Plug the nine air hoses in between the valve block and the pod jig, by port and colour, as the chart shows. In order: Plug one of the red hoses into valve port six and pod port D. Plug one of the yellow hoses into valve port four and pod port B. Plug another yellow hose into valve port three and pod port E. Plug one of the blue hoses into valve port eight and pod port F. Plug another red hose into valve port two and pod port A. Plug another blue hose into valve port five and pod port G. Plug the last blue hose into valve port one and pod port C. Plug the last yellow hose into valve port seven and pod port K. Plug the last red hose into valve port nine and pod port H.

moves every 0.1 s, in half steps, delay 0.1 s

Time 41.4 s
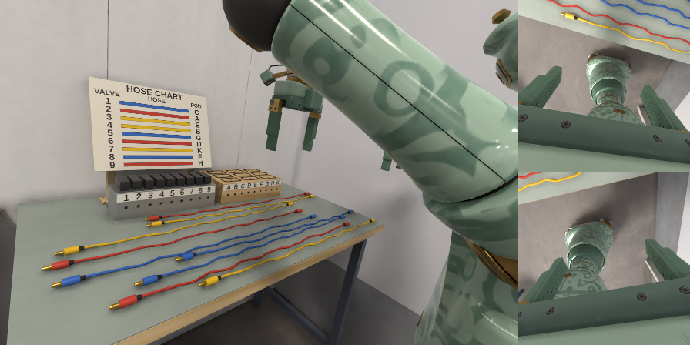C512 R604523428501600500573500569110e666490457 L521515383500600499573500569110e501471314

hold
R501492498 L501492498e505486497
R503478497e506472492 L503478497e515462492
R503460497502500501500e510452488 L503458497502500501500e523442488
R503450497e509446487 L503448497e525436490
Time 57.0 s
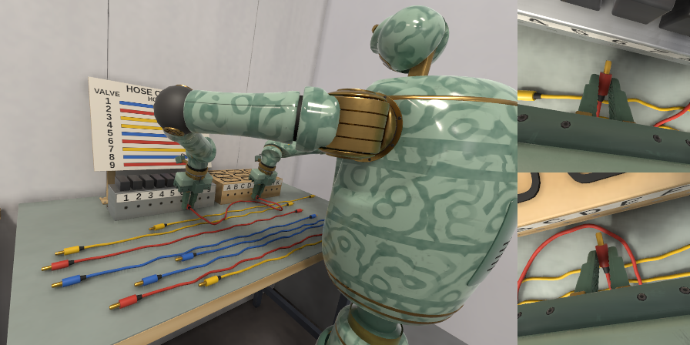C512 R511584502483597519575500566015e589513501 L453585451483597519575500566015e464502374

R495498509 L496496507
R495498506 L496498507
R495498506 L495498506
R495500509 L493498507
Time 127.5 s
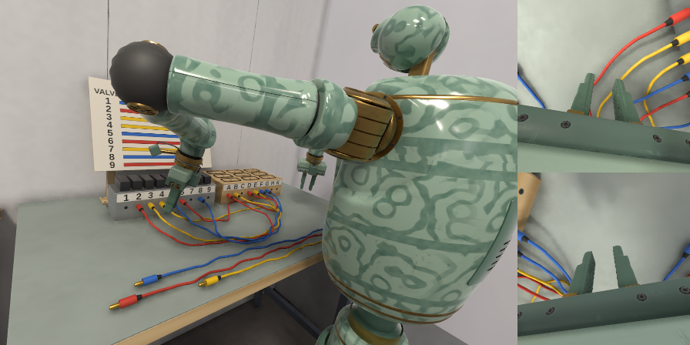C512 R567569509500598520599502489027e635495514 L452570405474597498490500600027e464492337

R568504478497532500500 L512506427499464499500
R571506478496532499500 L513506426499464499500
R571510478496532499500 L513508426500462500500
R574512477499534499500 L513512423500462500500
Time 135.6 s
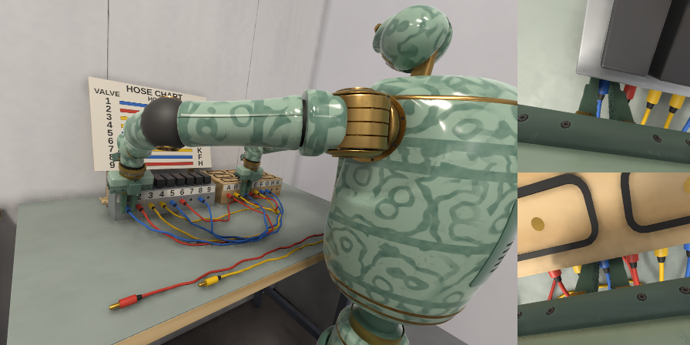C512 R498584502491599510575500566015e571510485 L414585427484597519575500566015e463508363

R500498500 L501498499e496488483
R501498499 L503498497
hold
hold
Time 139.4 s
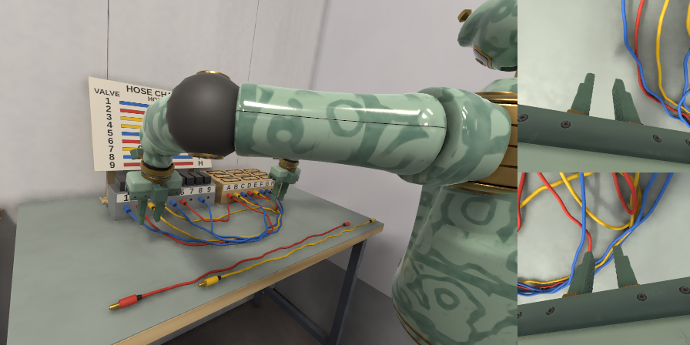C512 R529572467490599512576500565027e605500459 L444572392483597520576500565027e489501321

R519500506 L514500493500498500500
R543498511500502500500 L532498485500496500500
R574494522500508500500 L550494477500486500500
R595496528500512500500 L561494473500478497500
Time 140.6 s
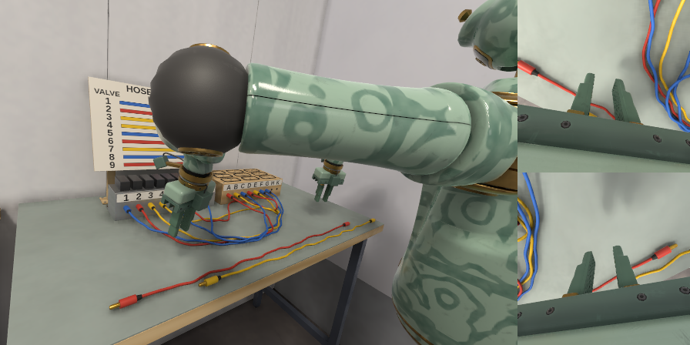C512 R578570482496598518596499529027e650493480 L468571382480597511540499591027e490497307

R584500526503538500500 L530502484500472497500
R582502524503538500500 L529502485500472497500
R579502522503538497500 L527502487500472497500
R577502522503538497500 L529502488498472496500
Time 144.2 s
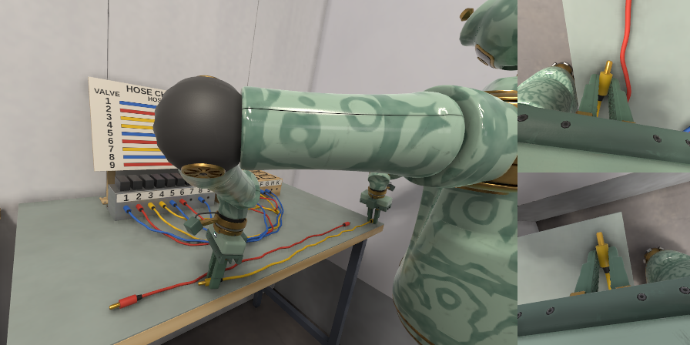C512 R638592499520597517566500425015e687502474 L490593370487599493457500590015e490503311

R497490503 L499492502
R493472505 L497476503
R484452510500492500500 L491456513502506501500
R469438518500478500500 L483440525500516500500
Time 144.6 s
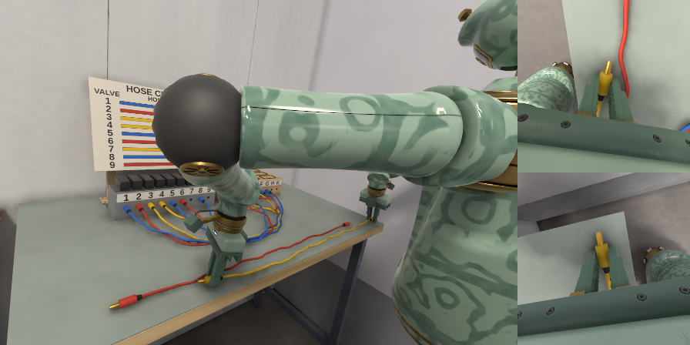C512 R637588500519597518566500425015e688500474 L490589370487599494457500590015e490501310

R455440521500468500500 L478440537500524500500
R449456519498464499500 L479452542499528502500e496478526
R448470513498462499500 L483464544499530502500e496484529
R448478508500462500500 L486474543500532500500e496488531
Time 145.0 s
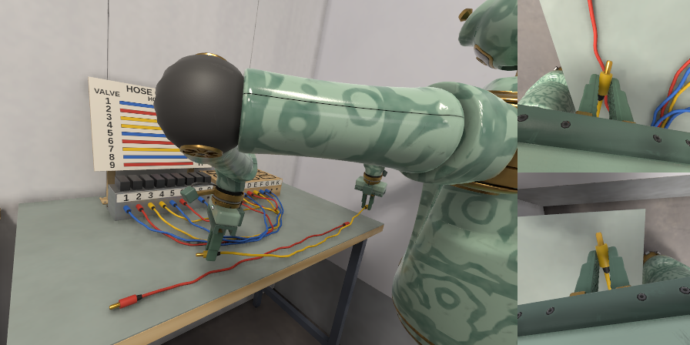C512 R627577504515597521582500443015e683497476 L485578378485599496474500597015e489497314

R449482503502464501500 L488480540500532500500
R449486500500464500500 L491484537500530500500
R446488498500462500500 L493486539502530501500
R447492496500462500500 L494492537502532501500
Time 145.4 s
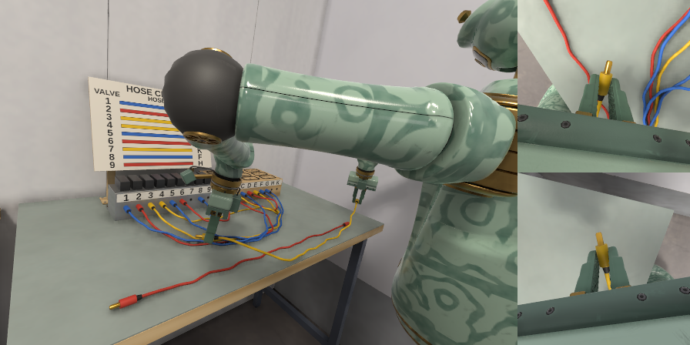C512 R616574505508597524595500467015e677495478 L483574387485599499497500600015e489496320

R447494493500464500500 L497494537500532500500
R447496491500464500500 L497494537500530500500
R447498491502462501500 L500496537502530501500
R448498489502462501500 L501498535502532501500
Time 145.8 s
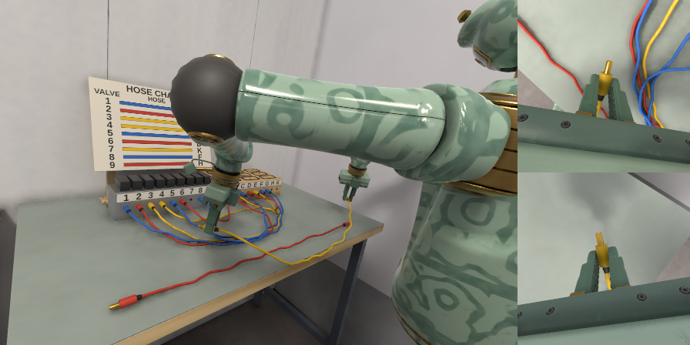C512 R605573504502597526600500494015e670495479 L482573395485599503520500598015e489496325

R448500486500464500500 L501498535500532500500
R447502485500464500500 L501500535500532500500
R447502485500462500500 L502502534500530500500
R445502484500462500500 L505502534500530500500
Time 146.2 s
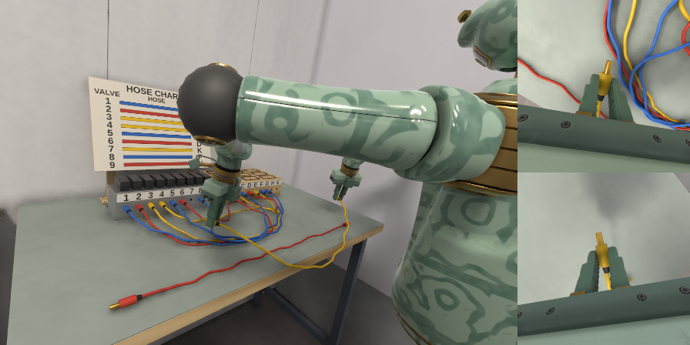C512 R594573501494596526598500522015e663495480 L482574403486599506543500591015e489498331

R446504482500464500500 L505502534502532501500
R446506482500464500500 L505504537502532501500
R444506482500464500500 L504506538500530500500
R441506483500462500500 L505506539500530500500
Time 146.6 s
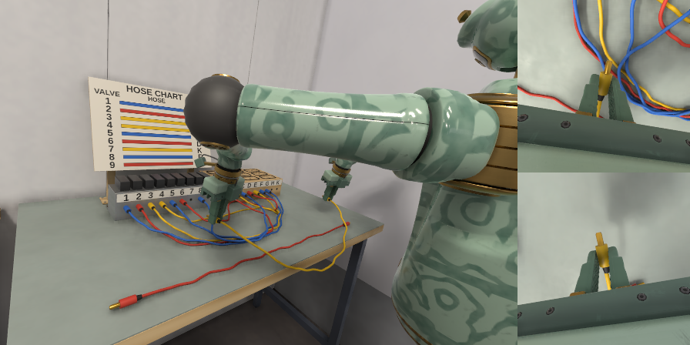C512 R582575498488597523588500548015e654496480 L483574411488599510562500578015e490500337

R441506485499468502500 L501508541500526500500
R441506491499478502500 L496506541502518501500
R449504500502486501500 L491504537502510501500
R465502509 L488502526
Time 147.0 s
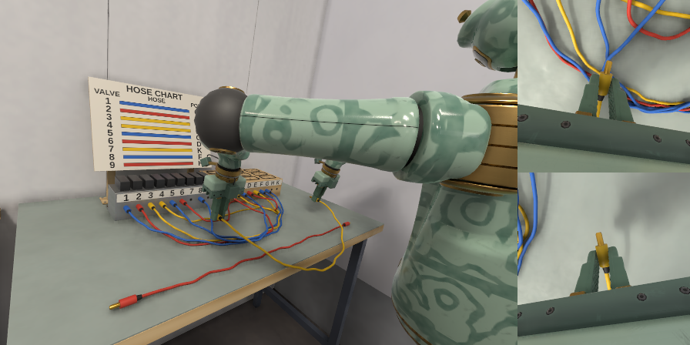C512 R569576495483597519576500565015e644498479 L482576420490599512574500567015e492503344

R484500510 L491498516
R495498503
R500498500 L500498500
hold
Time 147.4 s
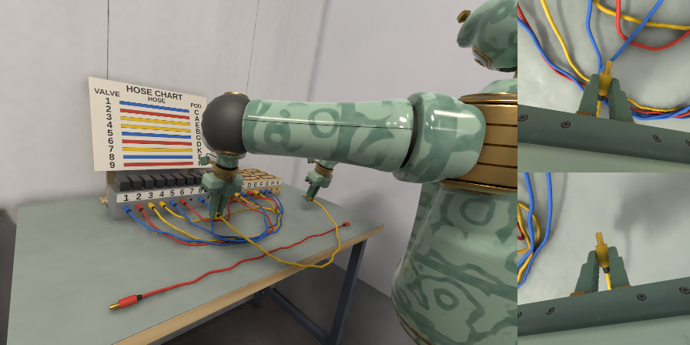C512 R566576497482596520575500566015e642498479 L481576423489599512575500566015e493503346

hold
hold
hold
R503498500 L503498497
hold
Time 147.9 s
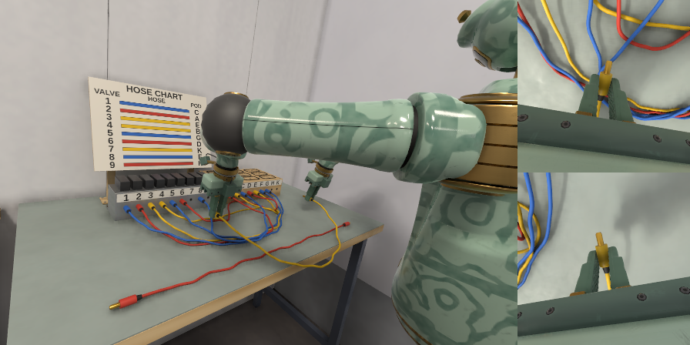C512 R566576497482596520575500566015e642498479 L481576422489599512575500566015e493503346

L501498498500502500500
hold
hold
hold
B501500500
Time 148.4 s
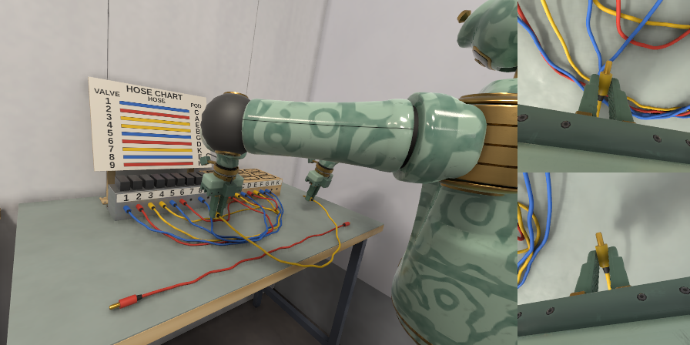C512 R566576497482596520575500566015e643498479 L481576422489599512575500566015e493503346

B504499500
B508498500
R500500500498500499500 B511498500
B514497501
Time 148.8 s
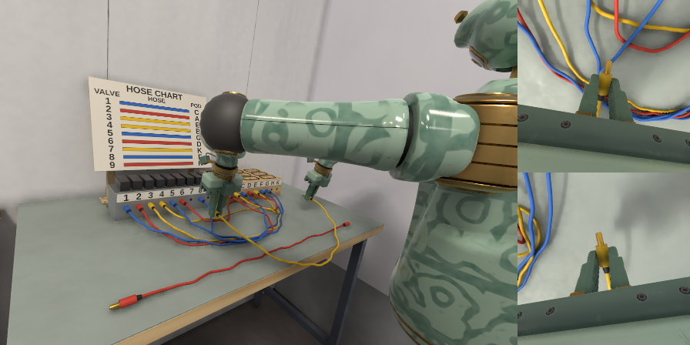C512 R564576500483597520575500566015e641498482 L479576425489599512575500566015e491503348

B516497501
B519497501
B521496500
B522495500
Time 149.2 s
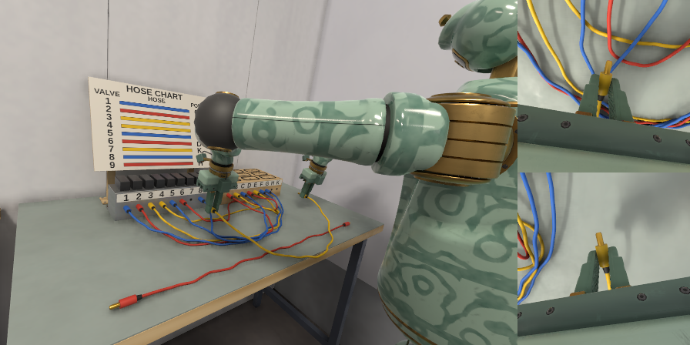C512 R560576506483597519575500566015e636498488 L475576431489599512575500566015e487503355

B523495501
B524496501
B524496501
B524495501
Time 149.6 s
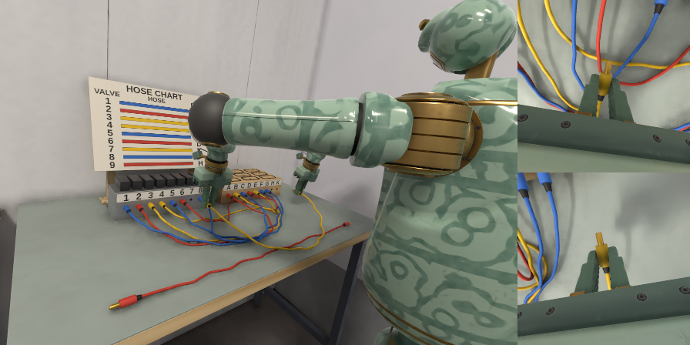C512 R554576515483597519575500566015e631498497 L470576440489599512575500566015e482503363

B523495500
B521496500
B519497501
B516497501
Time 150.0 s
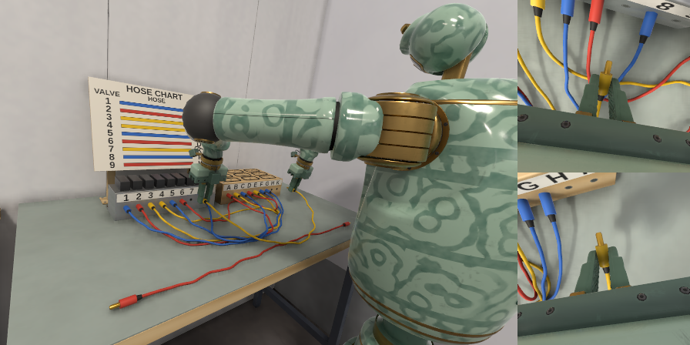C512 R549576523483597519575500566015e626498505 L465576448489599512575500566015e477503371

B514497500
B512497500
B508498500
B505499500
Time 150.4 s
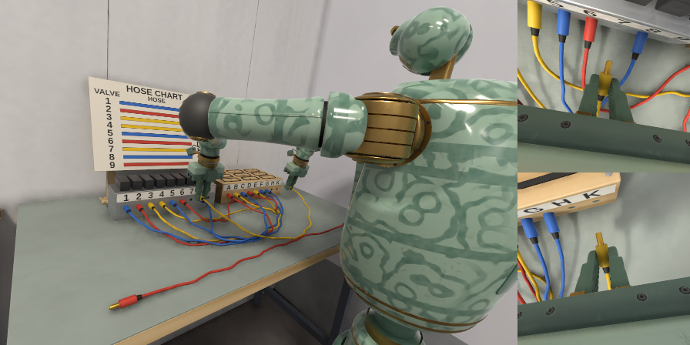C512 R547577527483597519575500566015e623498510 L462576452489599512575500566015e475503376

hold
R501498499
hold
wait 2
R496508507 L495510509
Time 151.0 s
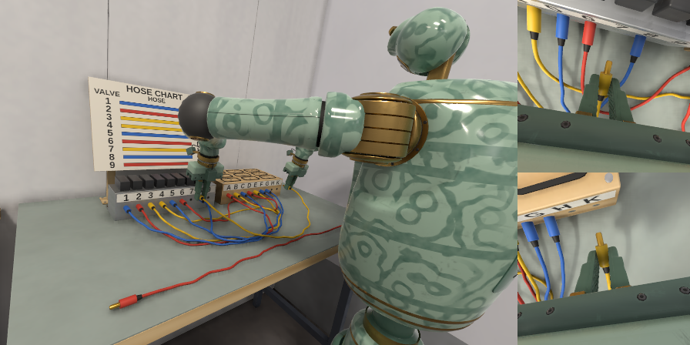C512 R547576528483597519575500566015e623498510 L462576452489599512575500566015e474503376

R491516516 L490520518
R484524521 L486528522
R483528519 L484532524
R485524516 L486528519
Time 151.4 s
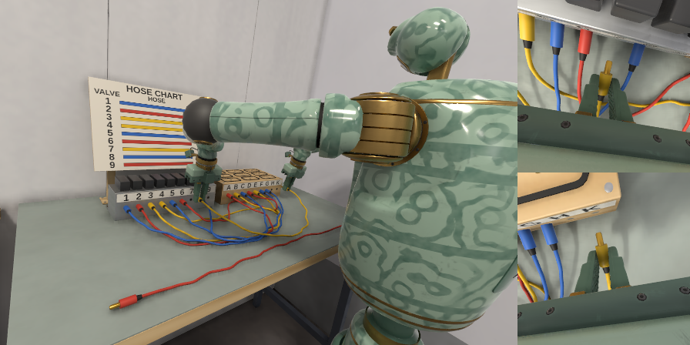C512 R544581531483597519575500566015e619502509 L460581456490599512575500566015e477507382

R492518512 L489522512
R496508507 L495510506
R499502501
L500498500
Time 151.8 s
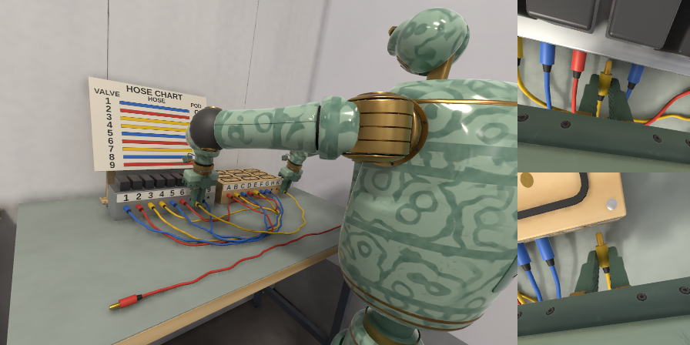C512 R542584534483597519575500566015e617504508 L458585459489599512575500566015e478510384

hold
hold
R500498500500502500500 L499500501
R497498503 L497498503
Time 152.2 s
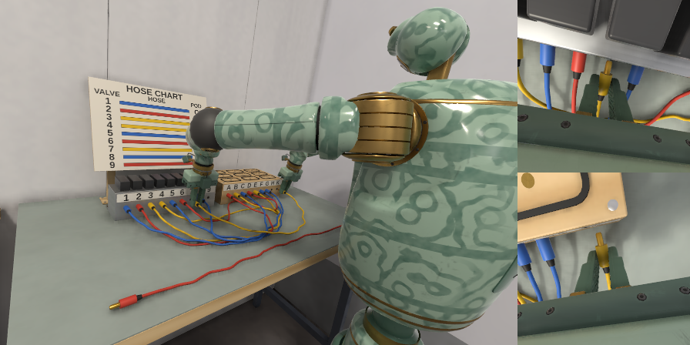C512 R542584534483597519575500566015e617504508 L457585459489599512575500566015e478510385

R496498504 L499498504
R496498504 L496498504
R495498506 L495498506
R493498507 L493498507
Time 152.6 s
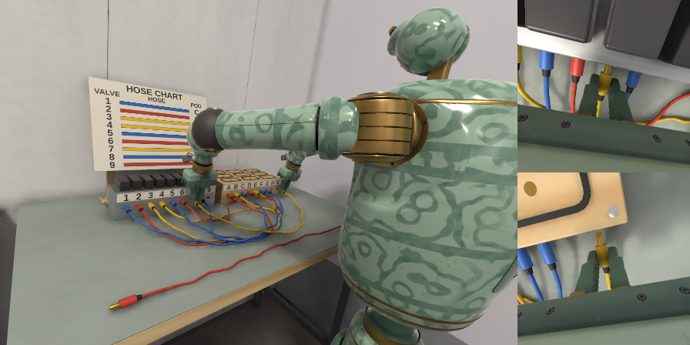C512 R541584535483597519575500566015e615504508 L457585460490599512575500566015e479510386

R493500507 L492498509
R493500507 L493498507
R492498509 L492500509
R491498510 L491500510
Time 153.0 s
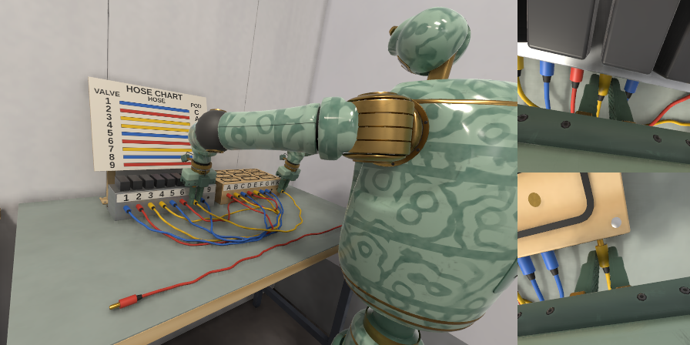C512 R540584536483597519575500566015e613505507 L455585462490599512575500566015e481511389

R491498513 L489500512
R491498513 L491500510
R490498515 L489500512
R488498516 L487500515
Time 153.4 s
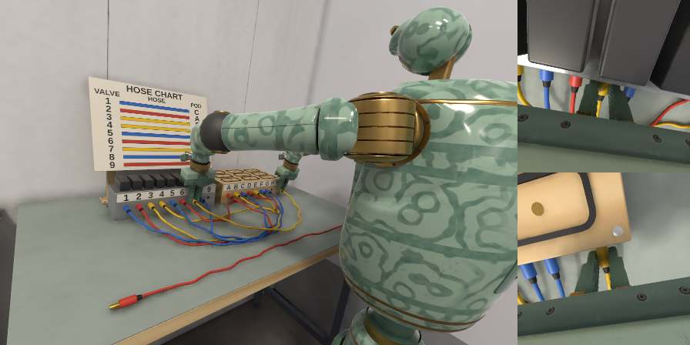C512 R539584537484597518575500566015e611506506 L454585463490599511575500566015e482511391

R488498516 L487500515
hold
L491500510
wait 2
R497500503 L496498504
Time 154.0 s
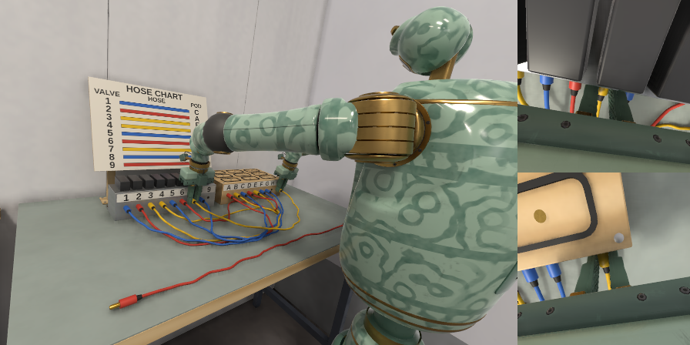C512 R538584538484597518575500566015e610506506 L454585463490599511575500566015e483512392

R501500499 L501498499
R503500497 L503498497
hold
hold
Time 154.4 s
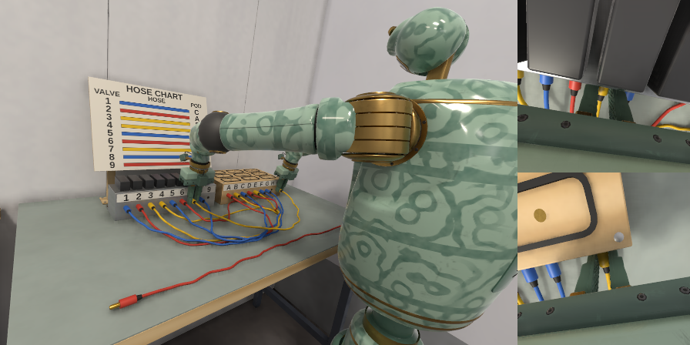C512 R538584538483597519575500566015e612505506 L454585463489599512575500566015e481511390

R501498499500500500514 L501498499500500500514
R503498497500500500512 L501498499500500500512
hold
hold
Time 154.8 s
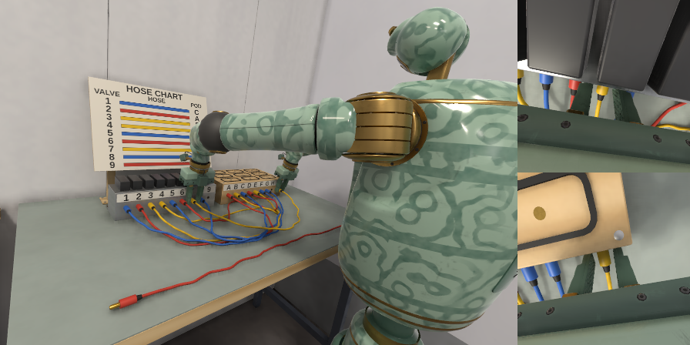C512 R538584538483597519575500566027e612505506 L454585463489599512575500566027e481511390

R500496500 L501496499
R503480497 L504480496
R507460493500502500500 L505460488
R521444479500510500500 L511444467501492501500
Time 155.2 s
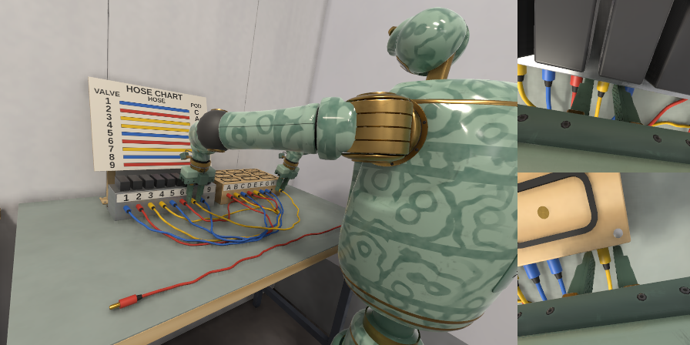C512 R539580537483597519576500565027e614503507 L454581462489599512575500566027e480509388

R533442465500520500500 L512442444501480501500
R542454459500528500500 L510454431500472500500e471456431
R542472459500534500500 L509472430500466500500
R539486462500536500500 L506486430499464501500
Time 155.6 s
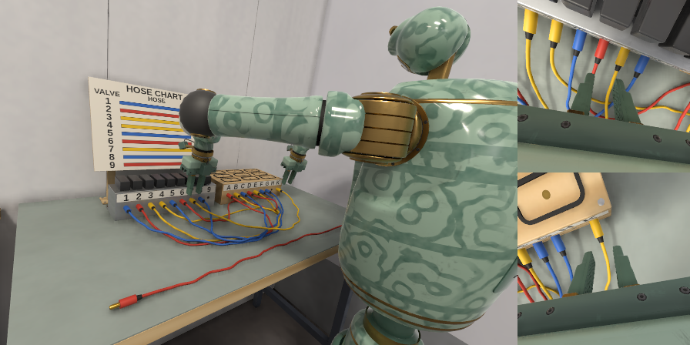C512 R547570529486596523587500550027e622495510 L457571449486598511561500579027e474500374

R539492462499536499500 L503492428499462501500
R540492461497536500500 L503494425499462501500
R542494459499538501500 L503494422499462501500
R543496461500536500500 L501496421499462501500
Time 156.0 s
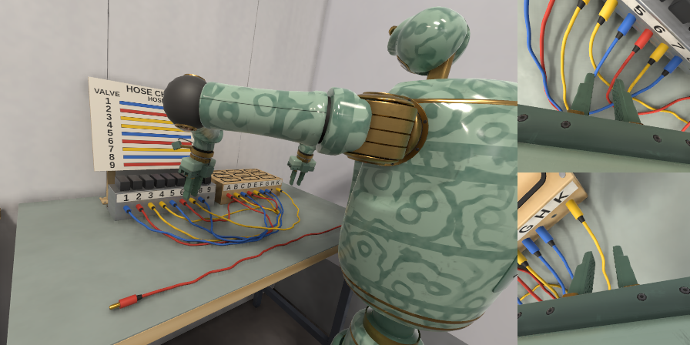C512 R555569521493597525597501525027e627492511 L457570434481598506537501593027e471497361

R544498459499536499500 L500498419499462501500
R544500456499536499500 L499500416499462501500
R544500456500536500500 L499500414499464501500
R547500456500536500500 L500502409499464501500
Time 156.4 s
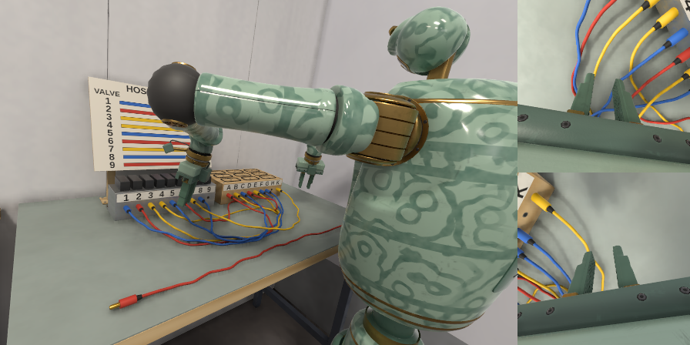C512 R565569512500596526600500499027e631491511 L457570416479598501511502599027e471495347

R550502456499536499500 L499502408500462503500
R550502453499536499500 L499502405500462503500
R550504453500536500500 L497504404499462501500
R551506452500536500500 L497506401499462501500
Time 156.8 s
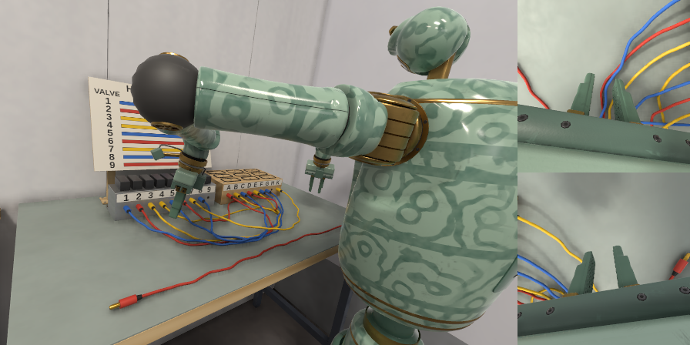C512 R575569503507596525596500472027e635492511 L457570397478597495484501599027e474496330

R554506452499536499500 L495508397499462501500
R555508450497536500500 L495508394499462501500
R557510449499536501500 L495510394499464501500
R558512447500536500500 L497514393500464503500
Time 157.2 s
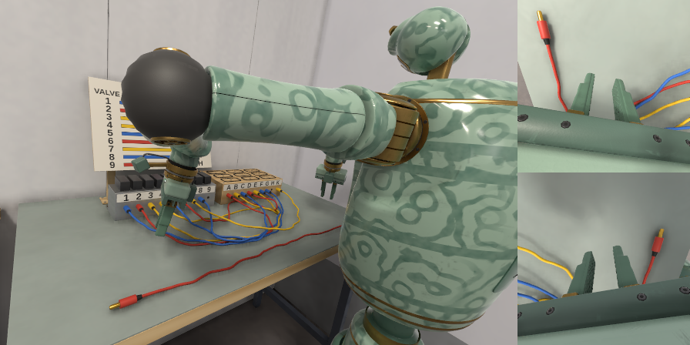C512 R587571492513597522585501448027e640494512 L456572375479597489457501590027e482498313

R559518446499536499500 L497518393500466503500
R561528444499536499500 L495526394499468501500
R559536446499534499500 L494532404499470501500e548512449
R540534464499524499500 L496534435499480501500e532514470
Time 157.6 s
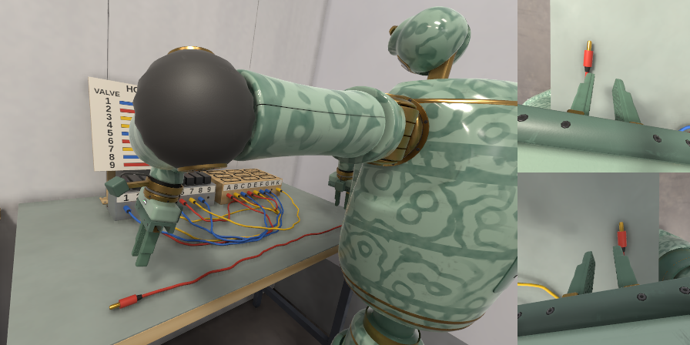C512 R599576481519597518569500427027e644501512 L455577353480597484437500578027e493500299

R520528483500512500500 L498528469499490501500e511506488
R507516495 L499514489
R501506499
hold
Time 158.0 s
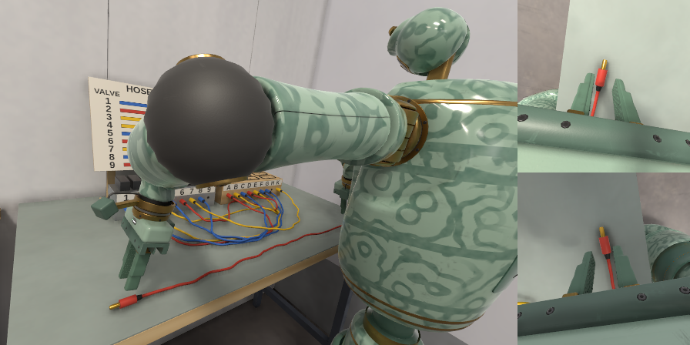C512 R602580479520597517565500424027e645504511 L454581348481597483433500575027e494501297

R501500499 L500500500
R503502500 L500502500
R506516502 L501516501
R507530504 L504532501
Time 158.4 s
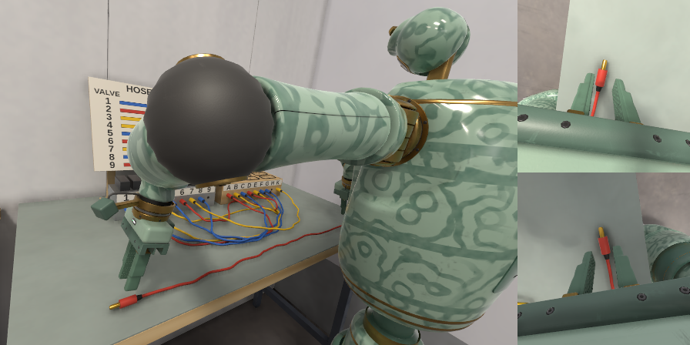C512 R602582479520597517565500424027e645504511 L455582349481597483434500575027e494501298

R507544504 L504544501
R506548502 L504548501
R501538501500500500500 L501538501
R500520500 L501522501
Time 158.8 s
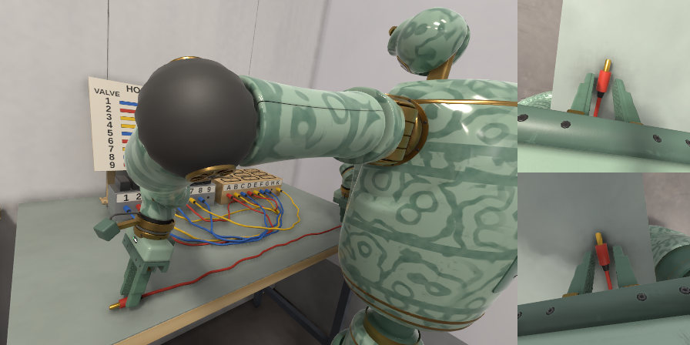C512 R603591479520597517564500424027e645510511 L455592349481597482433500575027e490501302

R501508499
L501504499
hold
hold
R501502499500500500474 L501504499501500499473
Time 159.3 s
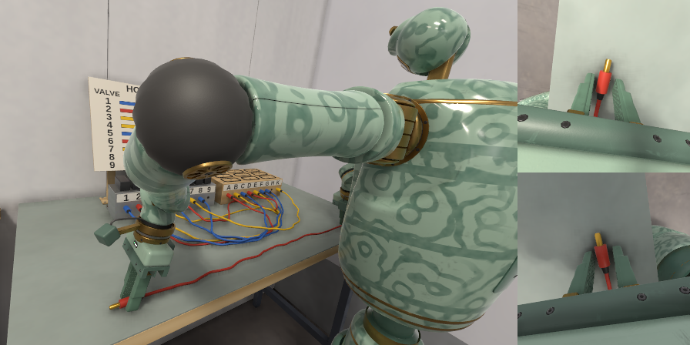C512 R603591479520597517564500424026e645510510 L455592349481596482434500575027e490501302

hold
R497502503
hold
R495492506 L496494504501502501500
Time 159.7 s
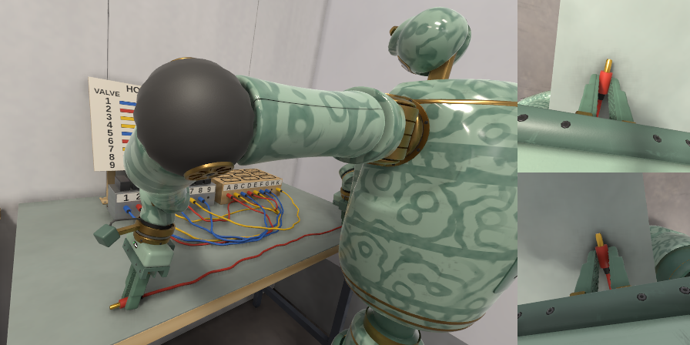C512 R604591479520597516565499424015e645510510 L456592349481597483434500575015e490501302

R491476510 L492476509
R479456524500494500500 L483456528500508500500
R460442542500482500500 L473442551500516500500
R444444557500474500500 L468444576500524500500
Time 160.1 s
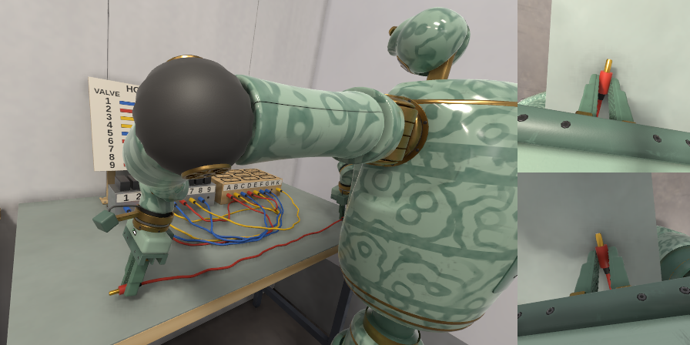C512 R599583484519597518569500428015e644504511 L452584355480597485439499579015e489500303

R434452562500468500500 L467452591499532501500
R436464560501466499500 L476462596499536501500
R439470553501464499500 L484468596500536500500
R443476549501464501500 L490474595500536500500
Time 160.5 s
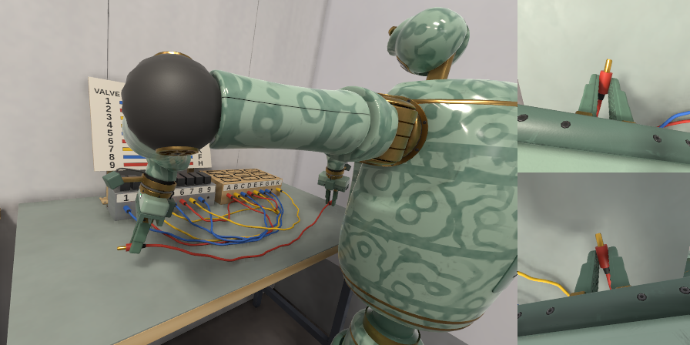C512 R585575497515597522585499447015e639496512 L446576375476597489460500592015e480499315

R444480544501464501500 L497480594500536500500
R446484543500464500500 L503484593501536501500
R448486540500464500500 L508486593501536501500
R452488535501464501500 L512488591500538500500
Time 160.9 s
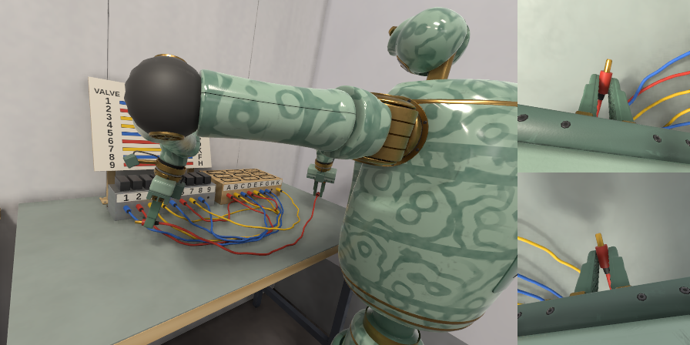C512 R573572506508597524596499471015e633493511 L446573395474597496486500599015e474497329

R454490531501464501500 L517490590501538499500e484490560
R455494530500464500500 L521492588503536500500
R456496528500464500500 L523494588501536501500
R457496524501464501500 L528496586500536500500
